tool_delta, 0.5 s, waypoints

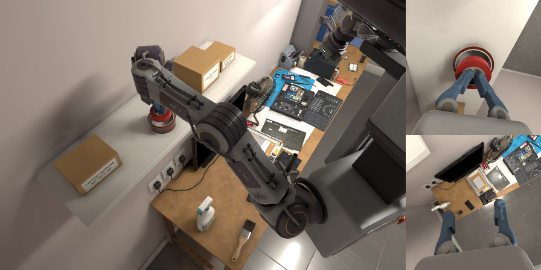R 386 567 759, -25 91 33, 80 0 60, 72. L -132 573 536, 0 100 0, 79 0 -62, 2. Base. Camera 1366, -1 79 61, 100 1 0

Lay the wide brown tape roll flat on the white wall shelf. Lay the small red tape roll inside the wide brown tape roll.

R500500500 L500500533500500500502
